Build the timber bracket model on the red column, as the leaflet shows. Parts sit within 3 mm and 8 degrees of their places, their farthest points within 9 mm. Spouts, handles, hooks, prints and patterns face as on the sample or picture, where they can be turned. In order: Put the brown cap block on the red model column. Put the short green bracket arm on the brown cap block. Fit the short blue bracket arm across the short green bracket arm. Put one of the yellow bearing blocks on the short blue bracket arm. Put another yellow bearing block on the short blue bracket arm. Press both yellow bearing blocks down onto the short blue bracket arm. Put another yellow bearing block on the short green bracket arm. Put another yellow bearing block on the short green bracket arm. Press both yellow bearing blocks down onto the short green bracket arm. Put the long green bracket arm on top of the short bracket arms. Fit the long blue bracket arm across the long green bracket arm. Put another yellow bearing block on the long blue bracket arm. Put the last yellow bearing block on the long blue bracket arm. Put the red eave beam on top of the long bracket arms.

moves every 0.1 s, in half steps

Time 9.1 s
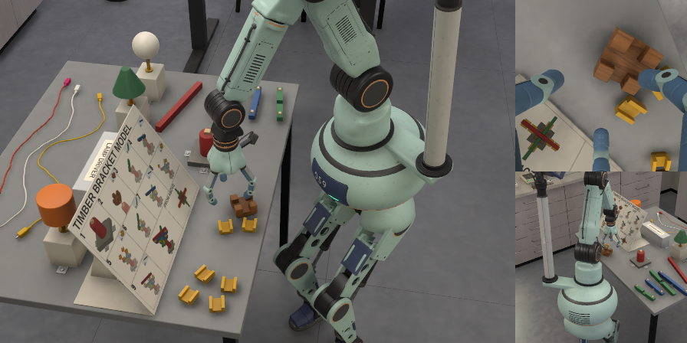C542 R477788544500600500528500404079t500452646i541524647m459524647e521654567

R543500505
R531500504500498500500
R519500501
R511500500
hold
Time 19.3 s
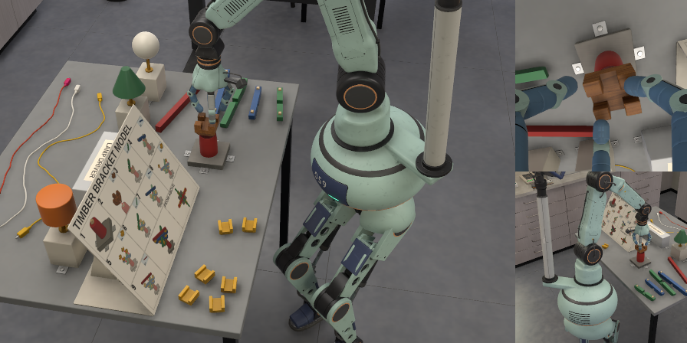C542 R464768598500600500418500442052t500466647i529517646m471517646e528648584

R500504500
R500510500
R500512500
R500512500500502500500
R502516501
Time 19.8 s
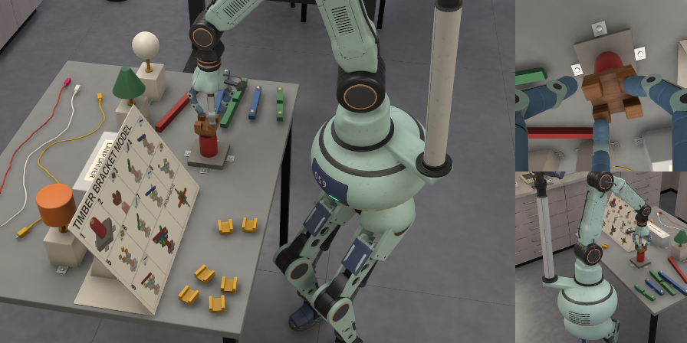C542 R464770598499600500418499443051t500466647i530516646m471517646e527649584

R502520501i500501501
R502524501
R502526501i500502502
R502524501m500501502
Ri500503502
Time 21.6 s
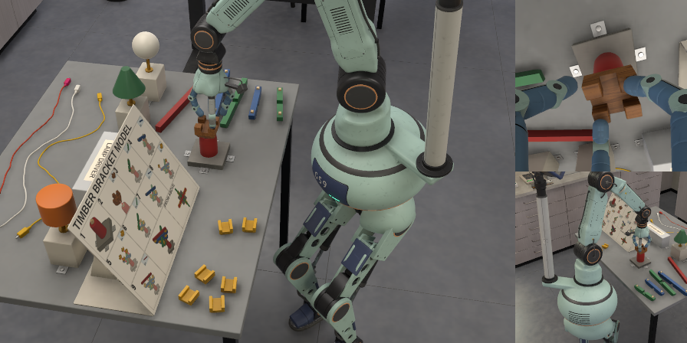C542 R464772598498600499418498443051t500466647i529516647m471516647e526649584

R502500501
R506490507501502498500
R510482517499506497500t500501500i498499500m502499500
R528486537497512497500t500505499i492493497m508494497
R543496559494516498500t500503500i497495498m504496498
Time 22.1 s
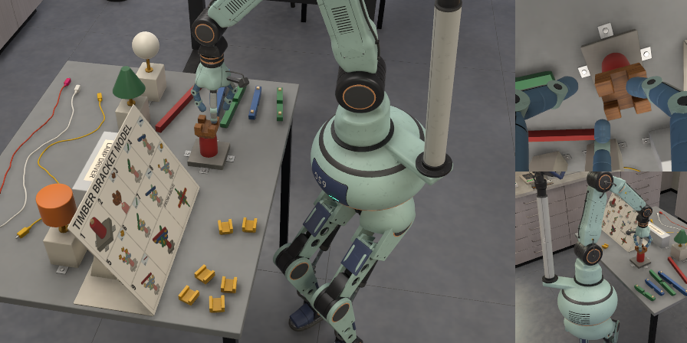C542 R467769602500600498415499447050t500467647i527518648m472518648e529648585

R556506579491522496500m501498499
R564512591490526494500i502500500
R566516596490526494500
R568518597492526492500
R571520601492528492500
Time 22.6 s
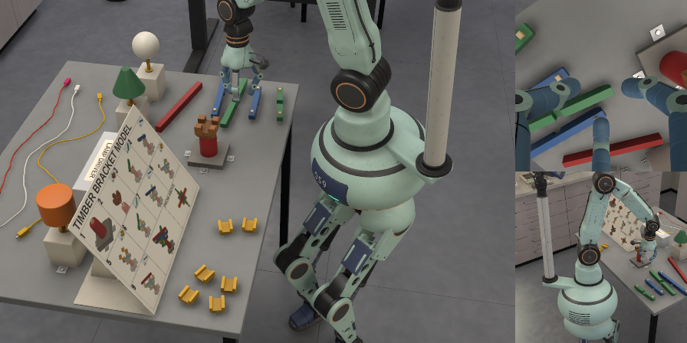C542 R484772626503599488405499468046t500469647i526516646m473516647e528648593

R571520601490528492500
R569520600491528490500
R569524600492528488500
R562532591493524491500
R558538580495520491500
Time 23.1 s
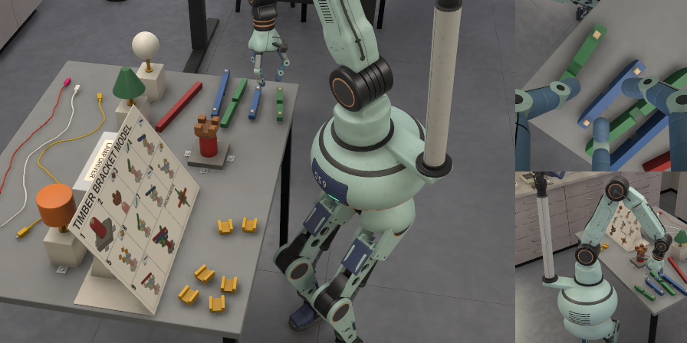C542 R502778652506597477400504492046t500469647i527516646m473516647e524653613

R544544561497516492500
R529544540499512493500
R515536521500506496500
R505524509
R501512503
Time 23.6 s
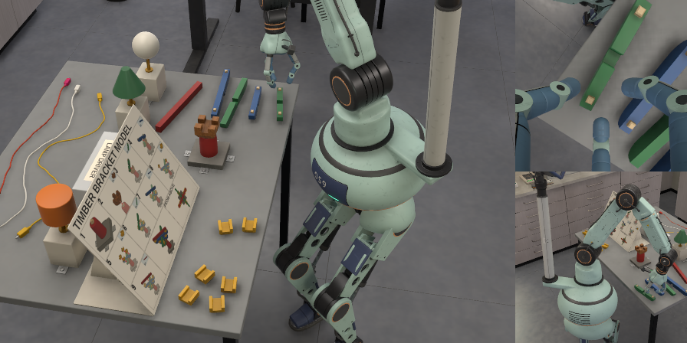C542 R509788661508596474400509501046t500469647i527516646m473516647e522659627

hold
hold
R497514503
R494528504
R494542504
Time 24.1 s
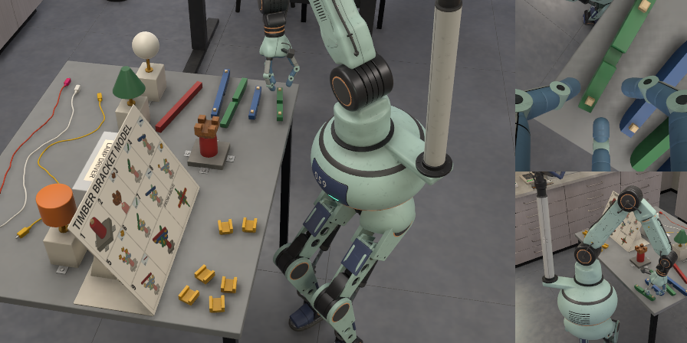C542 R509791662508596474400509501046t500469647i527516646m473516647e520661629

R497548503
R497540501
R497526501
R500512500
hold
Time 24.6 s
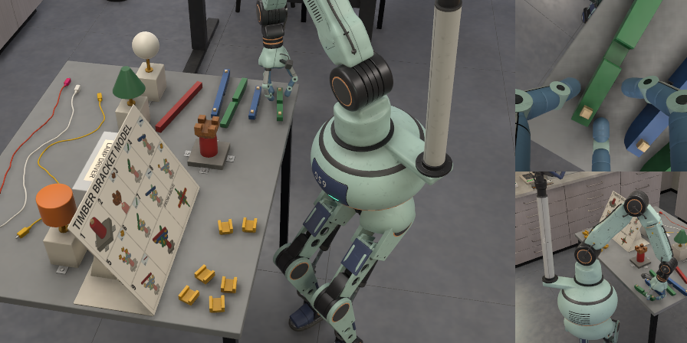C542 R508800662508596474400509501046t500469647i527516646m473516647e517666634

hold
hold
R500498500t500512500i490494500m510494500
R503498499
R504498500t500513500i490494500m511494500
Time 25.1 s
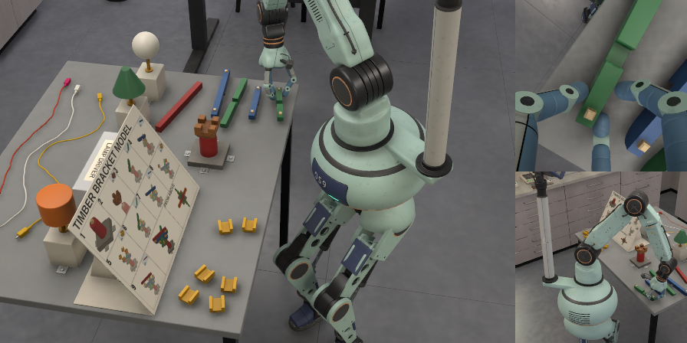C542 R508800662508596474400509501028t500479647i519511647m480511647e517665634

Rt500503499i497498499m503498499
R502500501t500508496i491494495m509494495
R503500499t500514492i483489489m517489489
R503500499t500518490i480488487m519487487
Ri486489491m514488491
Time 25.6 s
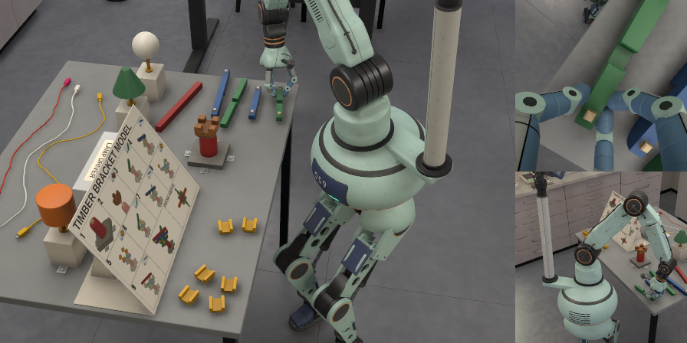C542 R509800662508596474400509501013t500481646i507510642m492510642e517665634

Rt500519491i492488494m508488494
Rt500518492i490489493m511489493
hold
hold
R502488501
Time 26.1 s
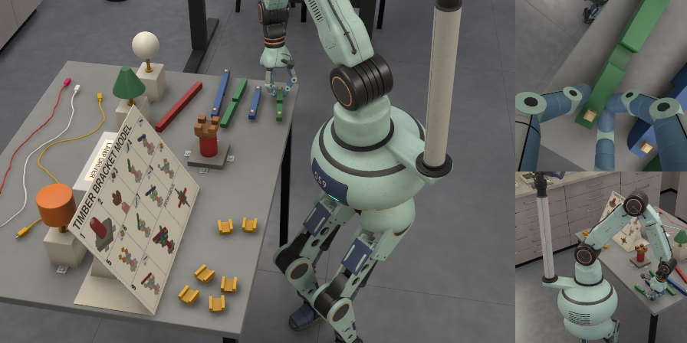C542 R509799662508596474400509501012t500481646i506510642m493510642e517665634

R500474500
R496464494500498500500
R488460487500492500500
R470458468502480501500
R450456447503468503500
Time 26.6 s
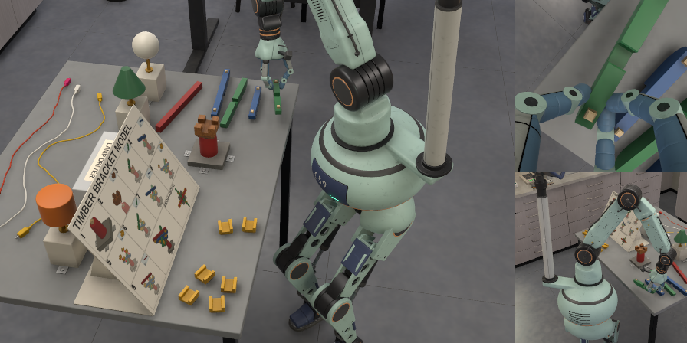C542 R504789657510597476401508491012t500481646i506510642m494510642e519660626

R434454430503458503500
R423452419503450503500
R417450412504446502500
R418452410502446501500
R418452410500446500500
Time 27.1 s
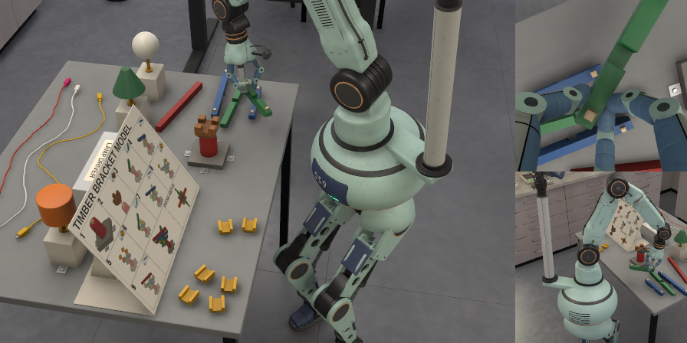C542 R484776635518598487416508447012t500481646i506510642m494510642e518653603

R417452412498446499500
R417452412496444498500
R415452411497444497500
R415454413497446497500
R417460412496448494500
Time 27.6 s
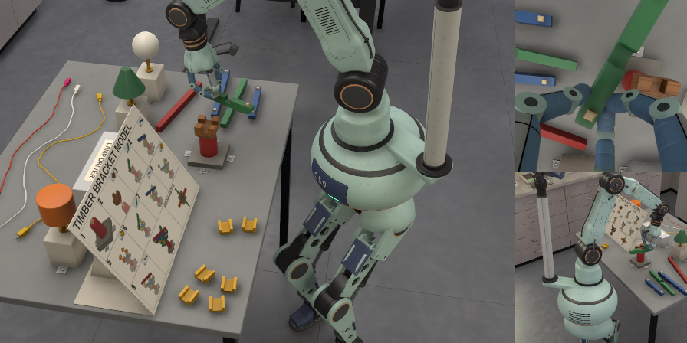C542 R462763611525597497454509412012t500481646i506510642m494510642e515653591

R425472419496450494500
R434488430496456494500
R451510450495468496500
R468530467494480498500
R485534485
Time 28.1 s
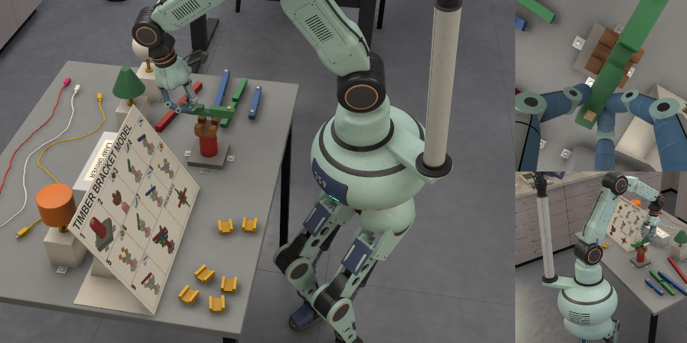C542 R448765597530595502484508402012t500481646i506510642m494510642e505660586

R495526496500498500500
R500514500
hold
hold
hold
R500502500
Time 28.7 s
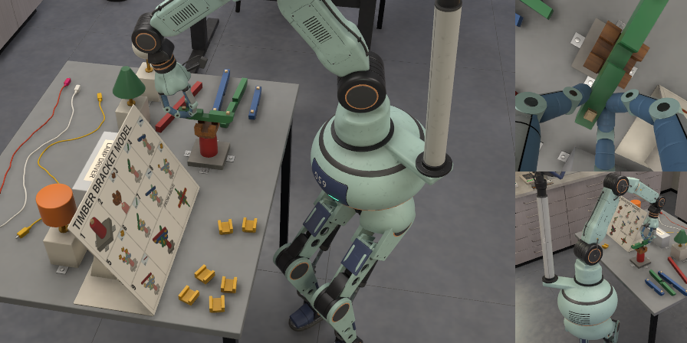C542 R448767597530595503484508402012t500481646i506510642m494510642e503661586

R500506500
R500508500502502501500
R500508500
hold
hold
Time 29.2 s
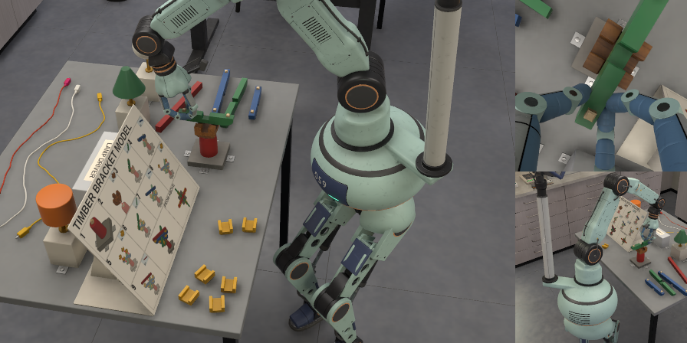C542 R448769597529596503483509402012t500481646i506510642m494510642e502662586

hold
R502504501
R503510499
R501514498
R500514500
R500512500
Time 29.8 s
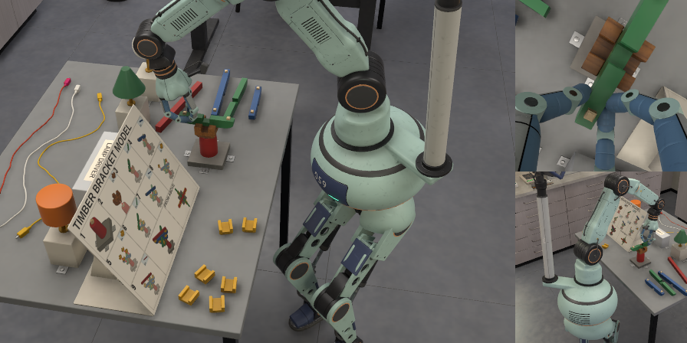C542 R448771597529596503483509402012t500481646i506510642m494510642e502662586

R500508500
R500504500
hold
hold
Rt500514494i492492494m508492494
